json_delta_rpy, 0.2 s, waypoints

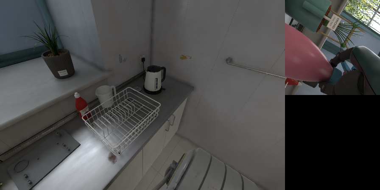R 302 108 199, 67 -74 -10, 74 66 10, 53, tips 26 36 124, 26 74 127, 2 134 120, -10 40 66, -21 39 59. Base. Head -50 40. Camera 105 -65 718, 49 -59 -64, -77 -64 0

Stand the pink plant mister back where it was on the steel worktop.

{"arm": {"position": {"x": 22.2, "y": -26.6, "z": 16.0}, "rotation": {"roll": -1.2, "pitch": -3.7, "yaw": 0.4}, "grip": 0.39, "thumb": {"thumb_x": 0.5, "thumb_y": 19.1, "thumb_z": -7.5}, "index": {"index_x": -3.3, "index_y": -19.8, "index_z": -4.5}, "middle": {"middle_x": 0.0, "middle_y": -0.1, "middle_z": 0.1}, "ring": {"ring_x": 0.0, "ring_y": -0.1, "ring_z": 0.0}, "little": {"little_x": 0.0, "little_y": 0.0, "little_z": -0.2}}, "base": {"forward": -0.1, "left": 0.2, "turn_left": 0.0}, "head": {"pan": 0.1, "tilt": 0.0}}
